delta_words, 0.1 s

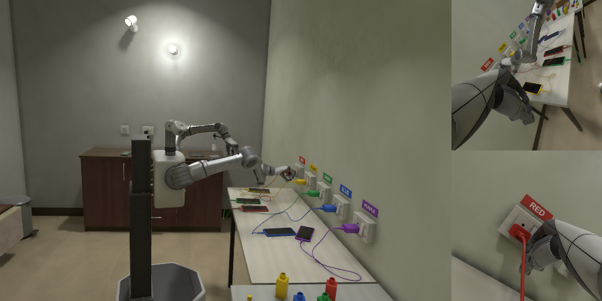R 475 574 1993, 70 71 5, 71 -71 5, 0, tips 18 41 122, 19 61 124, 7 47 80, -11 43 71. L 63 486 2206, 6 100 -6, -71 9 69, 0, tips 18 -40 122, 19 -62 124, 7 -47 80, -11 -44 72. Base. Camera 690, 1 19 98, 100 -4 0

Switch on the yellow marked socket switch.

R right 9 up 1 away 1 tipaway 0t500500500i500500499m500500500r500500500 L right 0 open 1t501500500i500501500m500500500r500500500 B500500500
